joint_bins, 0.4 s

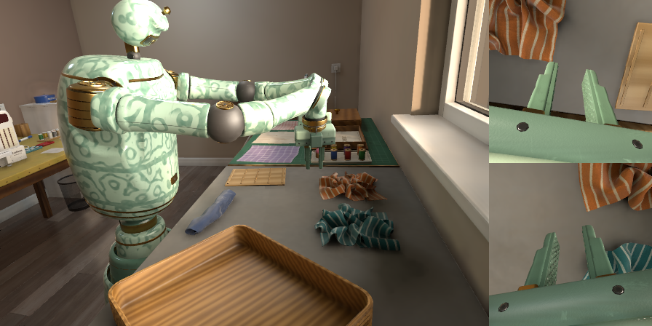R joints 89 5 -74 54 112 -107 -12, 611 -18 122, 0 16 -99, 100 4 0, 27. L joints 87 22 -71 59 116 -112 -28, 628 163 122, -2 -14 -99, -99 16 0, 28. Torso joints 270. Base. Camera 534 -936 454, -14 94 -33, 99 12 -8

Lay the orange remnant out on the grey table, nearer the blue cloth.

131 115 131 102 124 132 114 63 131 118 132 101 124 128 108 66 128 128 128 128
